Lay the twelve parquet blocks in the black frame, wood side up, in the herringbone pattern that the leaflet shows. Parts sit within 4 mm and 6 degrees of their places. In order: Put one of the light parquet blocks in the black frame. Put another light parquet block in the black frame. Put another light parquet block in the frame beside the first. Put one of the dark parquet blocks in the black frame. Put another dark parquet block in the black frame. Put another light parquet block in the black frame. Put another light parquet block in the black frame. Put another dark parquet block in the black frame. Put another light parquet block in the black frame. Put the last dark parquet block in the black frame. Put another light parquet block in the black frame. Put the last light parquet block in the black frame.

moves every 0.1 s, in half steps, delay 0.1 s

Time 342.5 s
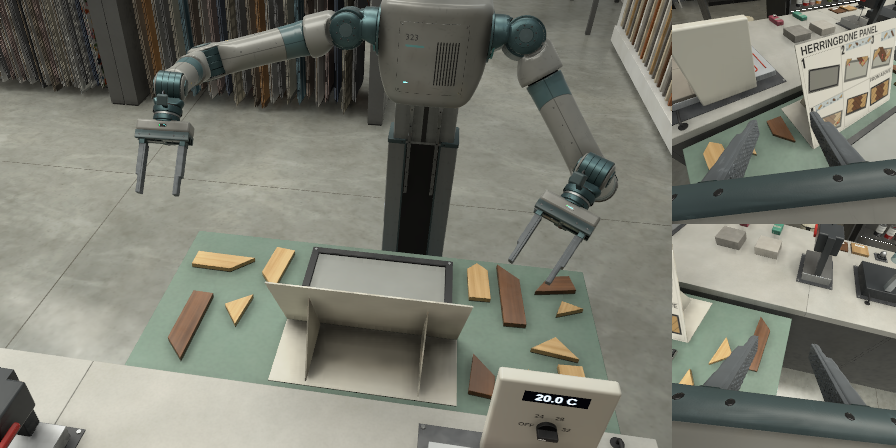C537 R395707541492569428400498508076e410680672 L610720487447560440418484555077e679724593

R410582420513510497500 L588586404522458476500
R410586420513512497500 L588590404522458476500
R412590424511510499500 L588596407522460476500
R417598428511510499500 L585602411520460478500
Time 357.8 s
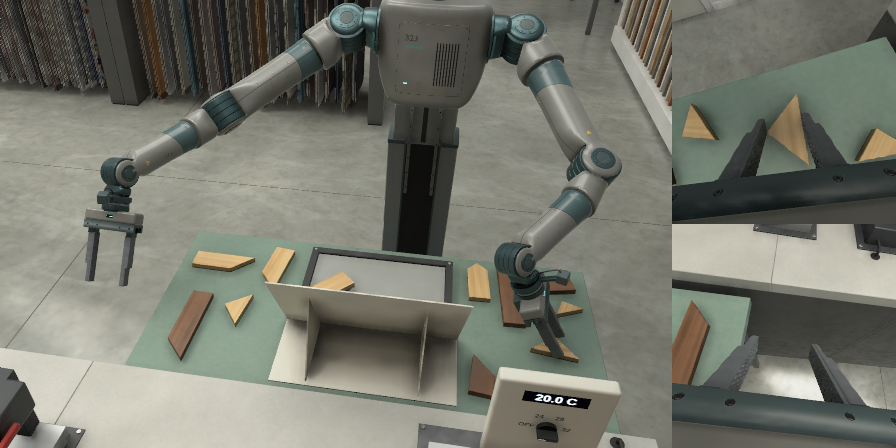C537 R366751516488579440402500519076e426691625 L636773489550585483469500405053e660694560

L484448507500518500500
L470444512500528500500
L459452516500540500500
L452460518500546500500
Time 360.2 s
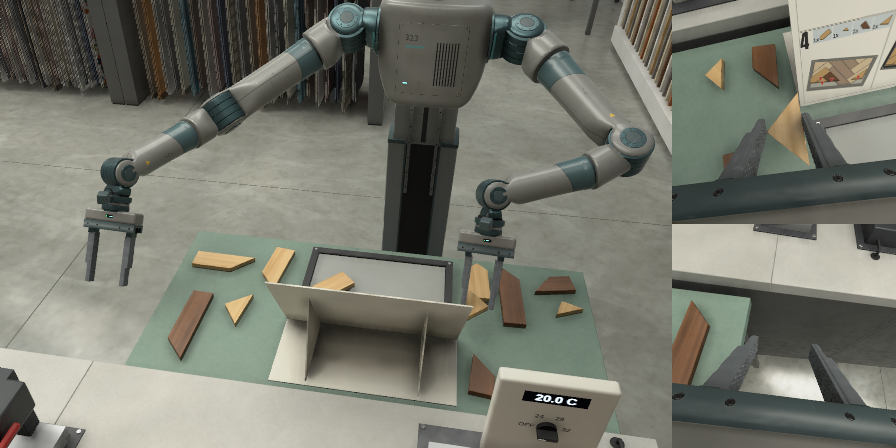C537 R366751516488579439402500519076e426691624 L586758506485585449404500530053e677682562

L442500530500554500500
L441500532502554501500
L442502530502554501500
L442504530502552501500e484482487
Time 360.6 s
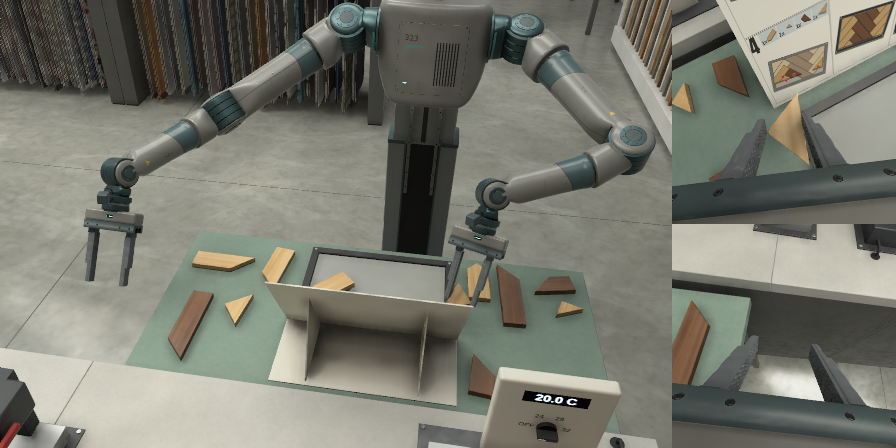C537 R366751516488579439402500519076e427691624 L575758511470585457419500559053e676680561

L445508530500550500500e483482486
L449510528499546502500e480486486
L459518526499540502500
L469524519500532500500
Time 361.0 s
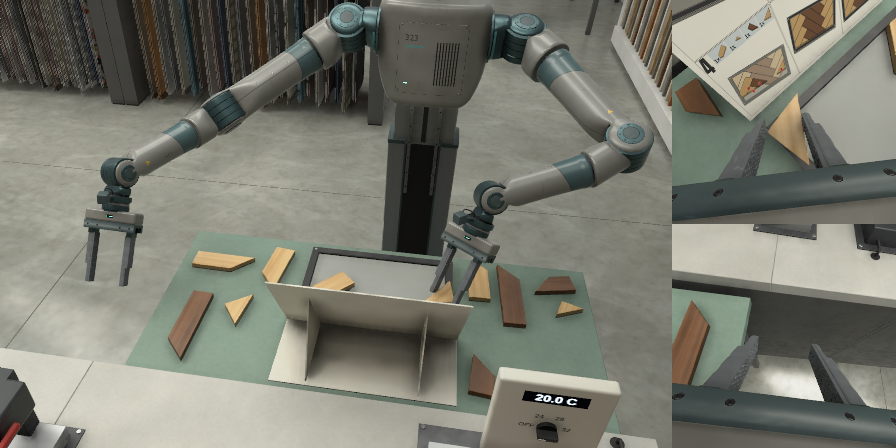C537 R366751516488579439402500519076e427691624 L568760515461585465434501575053e674678559

L481528513500522500500
L490526510
L495520506
hold
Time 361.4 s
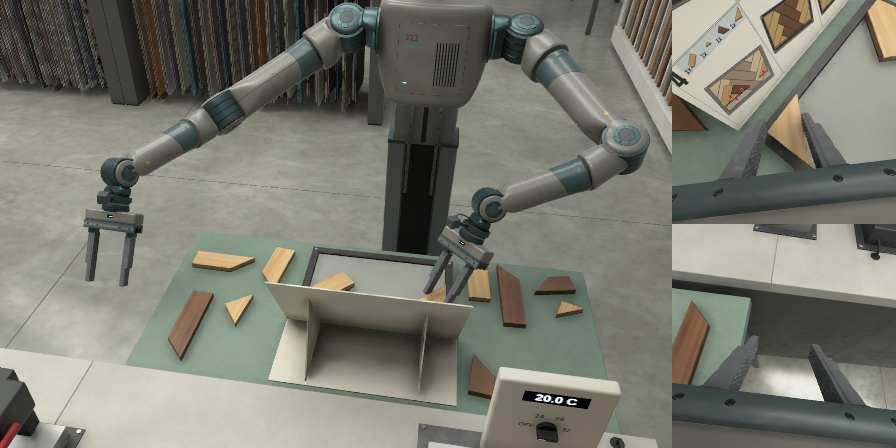C537 R366751516488579440402500519076e427691624 L565764516458585469441501581053e672679559

hold
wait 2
L502508501502502501500
L502518501
L502528501
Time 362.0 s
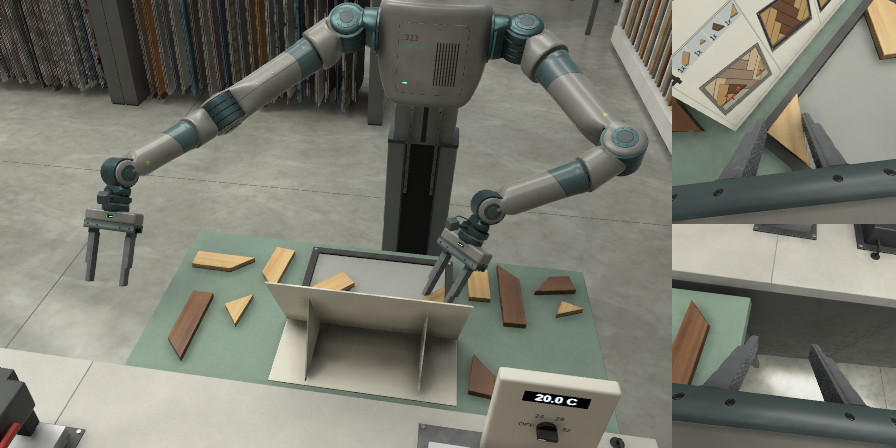C537 R366751516488579440402500519076e426691624 L565766516457585469442500581053e671680559

L502530501
L502524501
L503516500
hold
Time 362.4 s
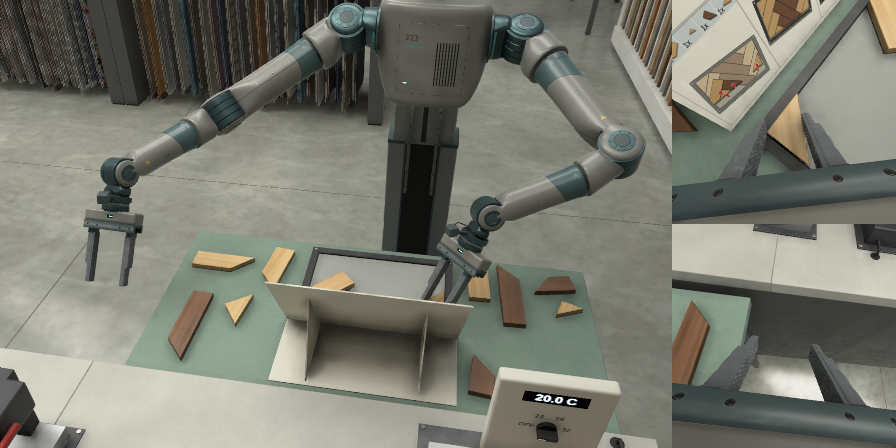C537 R366751516488579440402500519076e427691624 L565770516457585470442500581053e671683559

hold
L504500501
hold
hold
hold
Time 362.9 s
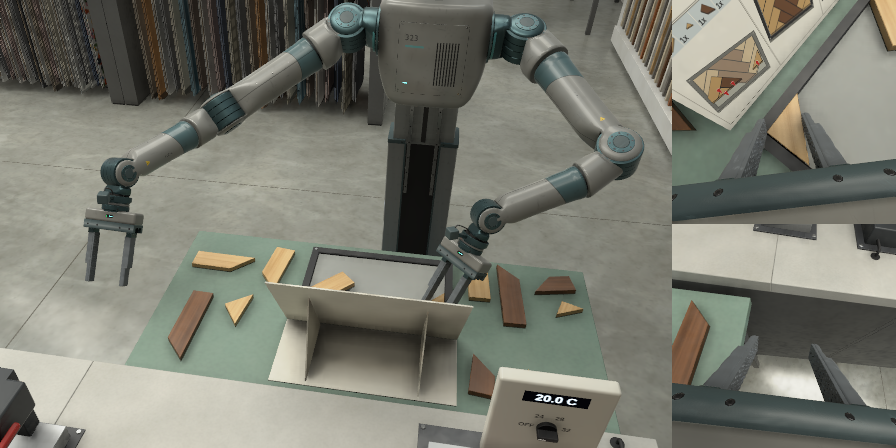C537 R366751516488579440402500519076e427691624 L565771516457585470442500581053e671683559

hold
L503498503
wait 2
L503498503499500502510
L503498503499500502508
hold
L502498501500500500500
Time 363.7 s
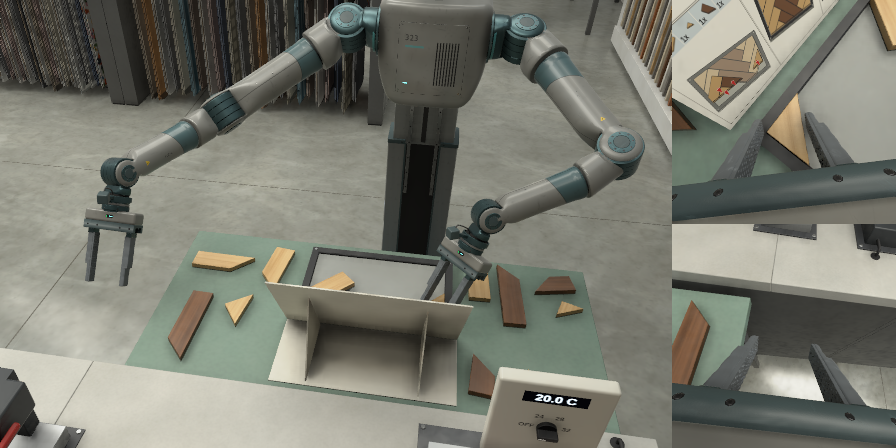C537 R366751516488579439402500519076e427691624 L565771516456585469442500581061e671683560

L503488503
L506472502e503474493
L526454503500504500500
L556440504501506498500
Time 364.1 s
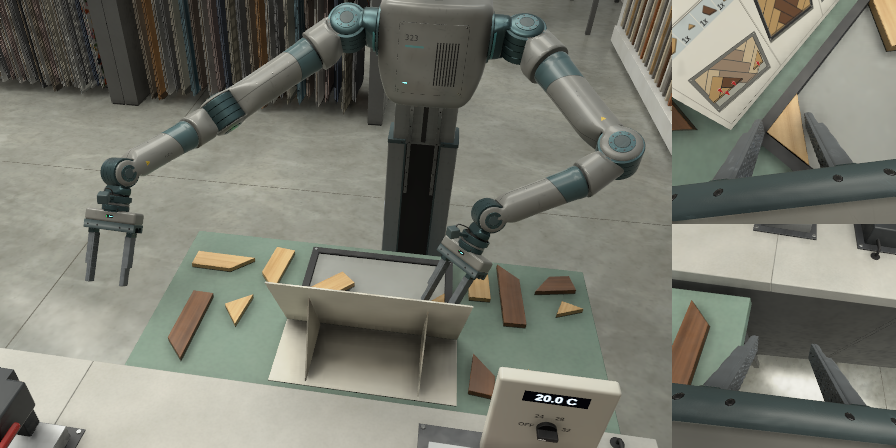C537 R366751516488579440402500519076e427691624 L565769516457585469442500581061e672681559

L589442508503512497500
L618448510503514497500
L638462511503518497500e601436543
L649474513503520497500e602440552
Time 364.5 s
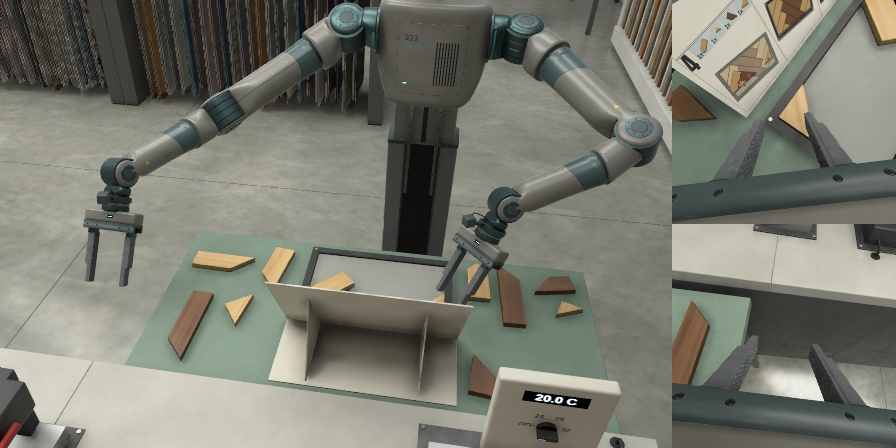C537 R366751516488579439402500519076e426691624 L579761517456586472447500585061e686671564

L653480511503520497500e602442559
L655486512503520497500e595452564
L656490513503520497500
L656492513502520494500
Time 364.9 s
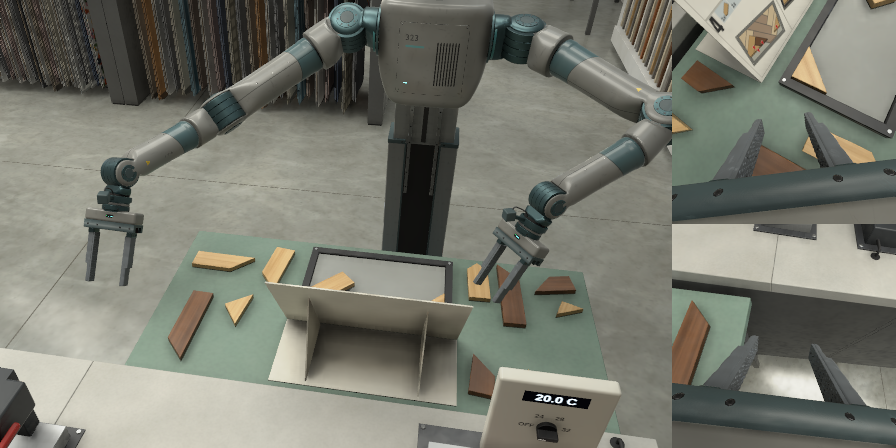C537 R366751516488579440402500519076e427691624 L602758518455587478456500590061e702663574

L658496512502520494500
R503496503 L658498512502520494500
L650504511501520496500
L642508512501520496500
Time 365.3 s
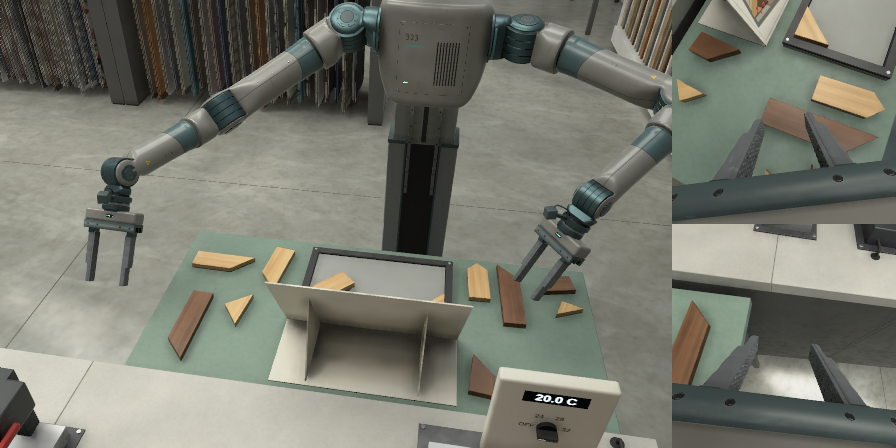C537 R366751516488579439402500519076e427691624 L629757520456588484467500594061e713661586

L621518510501516496500
L596526508501514498500
L566532507
L540532504e498508499
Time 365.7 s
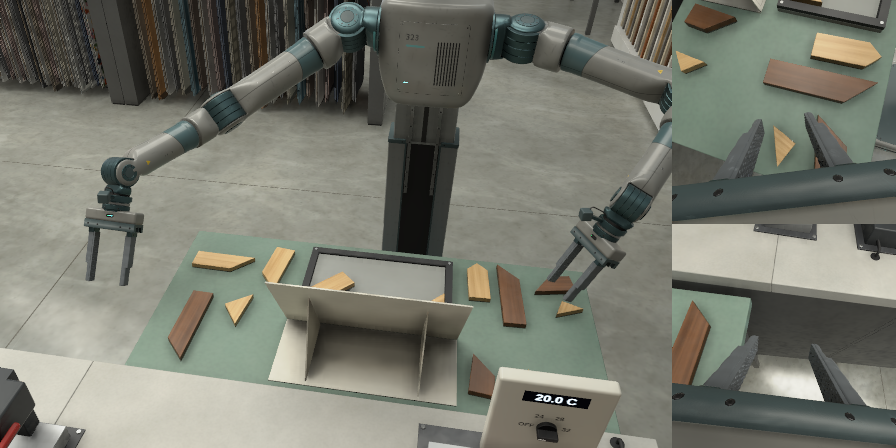C537 R366750516488579439402500519076e427691624 L645760521456589488474500597061e718662592

L519526502500502497500e493506492
L507516501e492500488
Le493506492
hold
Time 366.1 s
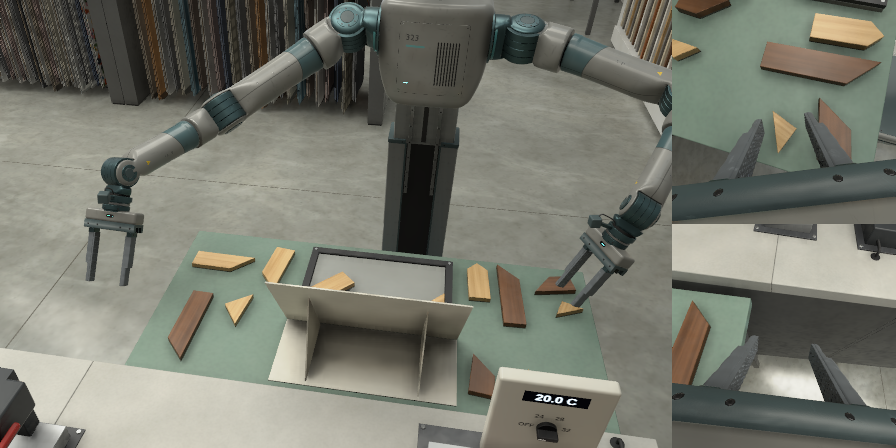C537 R366751516488579440402500519076e427691624 L648764521456589489475500597061e718662592

hold
hold
hold
L500516503
L499532502499500502500
